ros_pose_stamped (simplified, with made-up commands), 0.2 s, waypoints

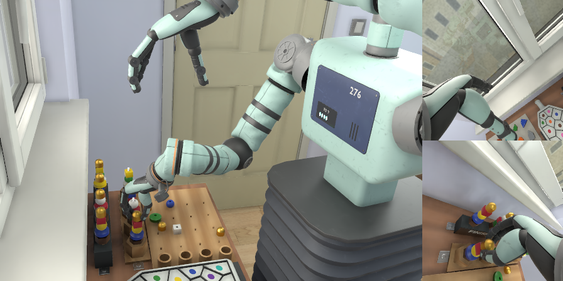R 485 -144 125, 0 0 -100, 73 -68 0, 20, tips 13 23 104, 20 55 105, 5 55 105. L 482 84 530, 0 0 -100, -100 0 0, 81, tips 13 10 103, 18 -89 104, 3 -90 105. Base. Camera 637 590 705, -36 -82 -45, -93 37 8
right_pose: {position: {x: 0.4846, y: -0.1444, z: 0.1249}, orientation: {x: 0.917, y: 0.399, z: -0.003, w: 0.001}}
right_gripper: {position: 0.0196}
right_thumb: {thumb_x: 0.0130, thumb_y: 0.0229, thumb_z: 0.1041}
right_index: {index_x: 0.0202, index_y: 0.0551, index_z: 0.1049}
right_middle: {middle_x: 0.0054, middle_y: 0.0550, middle_z: 0.1048}
left_pose: {position: {x: 0.4819, y: 0.0844, z: 0.5298}, orientation: {x: -0.707, y: 0.707, z: 0.000, w: 0.000}}
left_gripper: {position: 0.0806}
left_thumb: {thumb_x: 0.0127, thumb_y: 0.0103, thumb_z: 0.1033}
left_index: {index_x: 0.0178, index_y: -0.0891, index_z: 0.1042}
left_middle: {middle_x: 0.0034, middle_y: -0.0896, middle_z: 0.1052}
base: {forward: 0.0000, left: 0.0000, turn_left: 0.000}

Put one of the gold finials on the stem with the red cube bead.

right_pose: {position: {x: 0.4851, y: -0.1446, z: 0.1254}, orientation: {x: 0.857, y: 0.516, z: 0.000, w: 0.000}}
right_gripper: {position: 0.0252}
right_thumb: {thumb_x: 0.0130, thumb_y: 0.0209, thumb_z: 0.1041}
right_index: {index_x: 0.0202, index_y: 0.0581, index_z: 0.1049}
right_middle: {middle_x: 0.0054, middle_y: 0.0580, middle_z: 0.1048}
left_pose: {position: {x: 0.4821, y: 0.0848, z: 0.5298}, orientation: {x: -0.707, y: 0.707, z: 0.001, w: 0.000}}
base: {forward: 0.0009, left: -0.0002, turn_left: 0.000}
